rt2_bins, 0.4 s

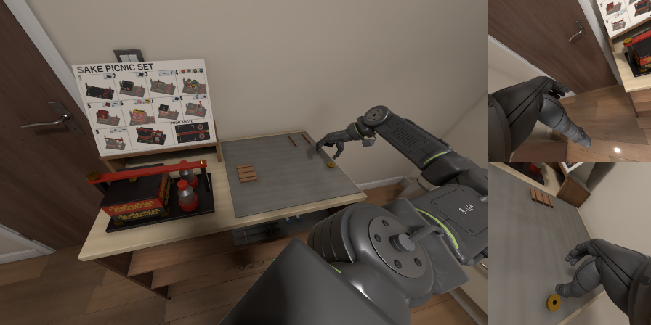R 261 -646 907, 1 1 -100, 97 26 1, 44, tips 12 11 104, 20 68 105, 6 68 105, -8 34 55, -18 33 50. L 428 341 1163, 0 0 -100, -100 0 0, 81, tips 13 10 103, 18 -89 104, 3 -90 105, -11 -90 102, -24 -88 86. Base. Head -42 43. Camera 112 -57 1329, 54 -50 -68, -67 -74 0

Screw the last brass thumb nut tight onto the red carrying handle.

0 114 108 105 128 128 128 114 128 128 128 128 128 128 128 128 128 128 128 128 128 128 128 128 128 128 128 128 128 0 128 128 128 128 128 128 128 128 128 128 128 128 128 128 128 128 128 128 128 128
